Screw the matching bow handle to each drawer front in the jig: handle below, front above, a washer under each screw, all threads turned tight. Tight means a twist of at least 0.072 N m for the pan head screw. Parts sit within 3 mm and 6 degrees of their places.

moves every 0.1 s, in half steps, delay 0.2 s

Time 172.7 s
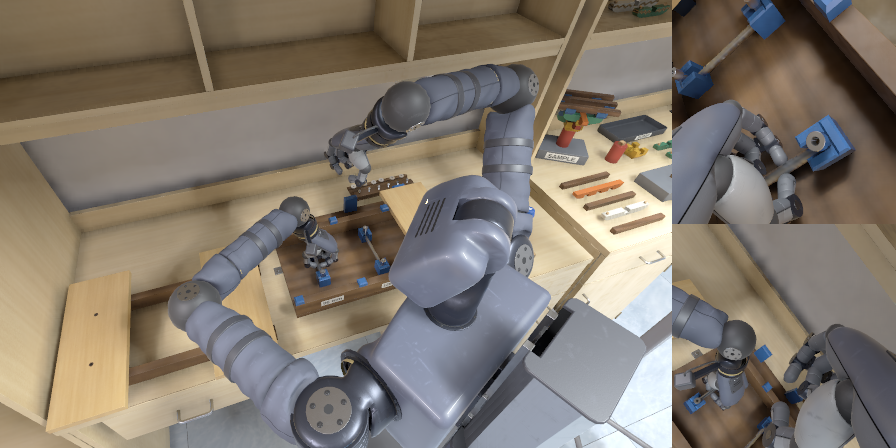C546 R507623397500600500432500574010t518529606i518565608m506543574r490540566l478539559e588591426 L490713410473596491409472469004t518468607i519442608m507456563r490457556l478458552e437656344

Lt500499500m500501507r499500508l501502505
Lm499500506r500501508l500500503
Lr500501509
Lr500500507l500500502
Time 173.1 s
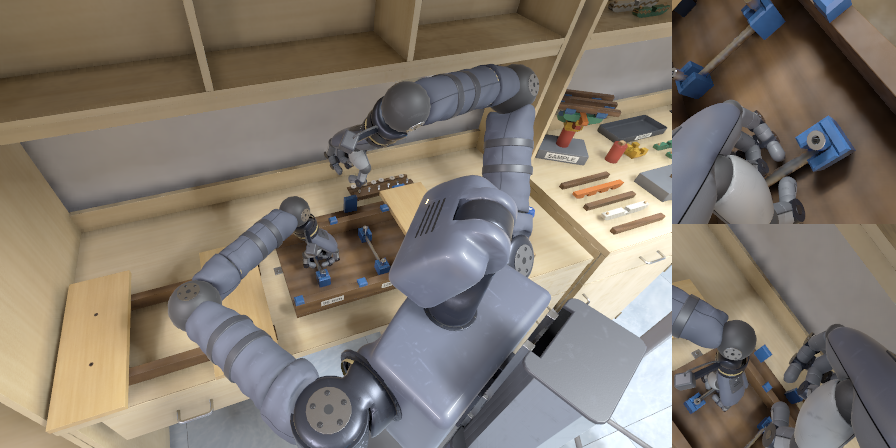C546 R508623397500600500432500574010t518529606i518565608m506543574r490540566l478539559e588591426 L490713410473596491409472469008t518470607i518437608m507457570r490459561l478460555e437656344

Lr500499506
Lt500502500i500498500m500500501
L494500500
L492492500r499499503l501501501e497488497
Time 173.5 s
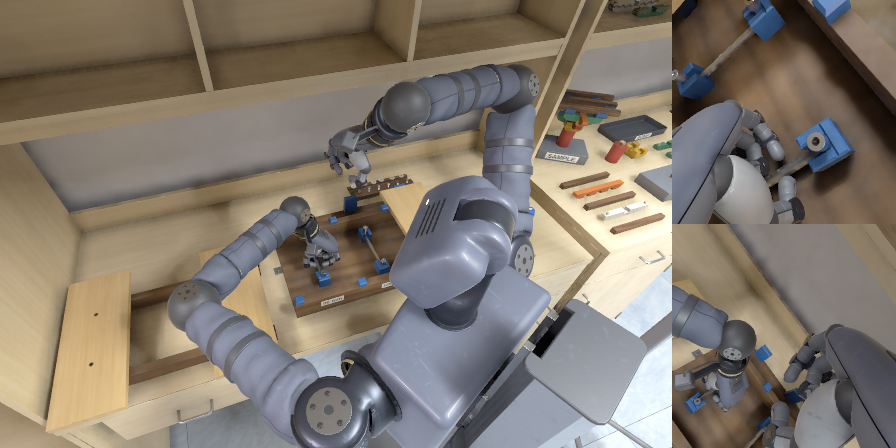C546 R508623397500600500432500574010t518529606i518565608m506543574r490540566l478539559e588591426 L490712410473596492409472469008t518469607i518436608m506457573r490460568l478460558e437656344

L492476500e498482499
L496460501r499499501e498476499
L500440500r500499498e498468499
L499426498r500499497e500462500
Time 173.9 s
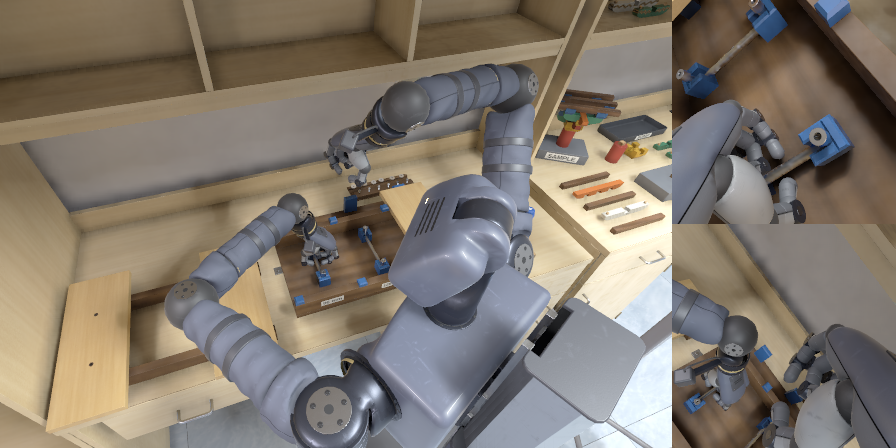C546 R507623397500600500432500574010t518529606i518565608m506543574r490540566l478539559e588591426 L489709410473596491409472469010t518471607i518435608m506457574r490459571l479461559e436654344

L490414491r501500498e494456492
L479414479r500500498e484456477
L457430461r500501498e469468456
L441452445e460482438
